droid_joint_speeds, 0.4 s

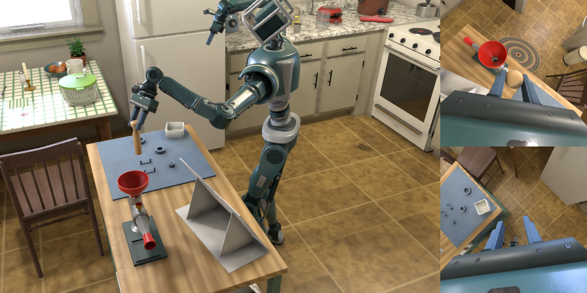R joints -19 130 43 115 -65 69 41, 437 -236 464, 42 7 -91, 15 -99 0, 40. L joints 76 81 -48 85 -129 101 56, 430 655 419, 23 54 -81, 91 -41 -1, 32. Torso joints 478. Base. Camera -336 1920 1248, 26 -80 -54, -95 -31 0

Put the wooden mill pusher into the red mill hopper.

[0.00, 0.00, 0.00, 0.00, 0.00, 0.00, 0.00, 0.64, 0.25, -0.23, -0.03, -1.10, -0.51, -0.17, -0.13, 0.99, 0.002, 0.000, 0.000, 0.000]
